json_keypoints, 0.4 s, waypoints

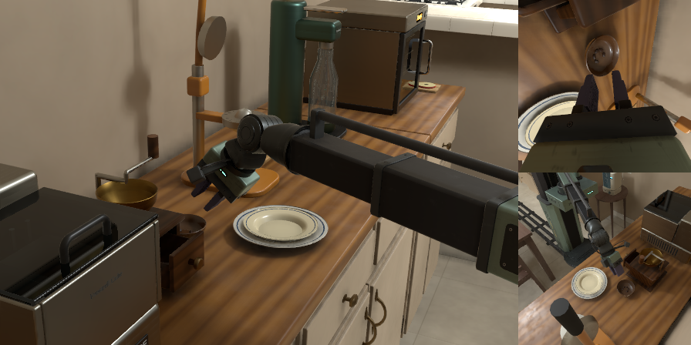R 817 -294 104, 61 -5 -79, 78 -7 62, 25. Camera 248 730 627, 38 -84 -38, -91 -42 2
{"arm": {"points": [743.5, -287.1, 198.8, 799.5, -291.9, 90.4, 834.9, -295.1, 118.3]}}

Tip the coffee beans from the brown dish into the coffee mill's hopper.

{"arm": {"points": [742.1, -286.9, 151.6, 799.4, -291.9, 43.9, 834.5, -295.1, 72.2]}}
